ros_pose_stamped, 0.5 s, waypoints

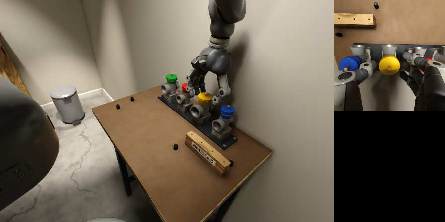R 631 -100 134, -3 3 -100, 32 95 2, 63, tips 0 -44 176, 30 41 178, 0 42 178, -30 41 178. Camera 118 -279 458, 65 45 -61, 58 -81 3
pose: {position: {x: 0.6311, y: -0.1000, z: 0.1343}, orientation: {x: -0.163, y: -0.986, z: -0.012, w: 0.016}}
gripper: {position: 0.0631}
thumb: {thumb_x: 0.0000, thumb_y: -0.0441, thumb_z: 0.1755}
index: {index_x: 0.0303, index_y: 0.0412, index_z: 0.1777}
middle: {middle_x: 0.0000, middle_y: 0.0423, middle_z: 0.1779}
ring: {ring_x: -0.0303, ring_y: 0.0413, ring_z: 0.1776}

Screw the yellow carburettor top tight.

pose: {position: {x: 0.6316, y: -0.0999, z: 0.1339}, orientation: {x: 0.296, y: -0.955, z: -0.003, w: 0.020}}
thumb: {thumb_x: 0.0000, thumb_y: -0.0443, thumb_z: 0.1759}
middle: {middle_x: 0.0000, middle_y: 0.0419, middle_z: 0.1778}
ring: {ring_x: -0.0303, ring_y: 0.0416, ring_z: 0.1777}
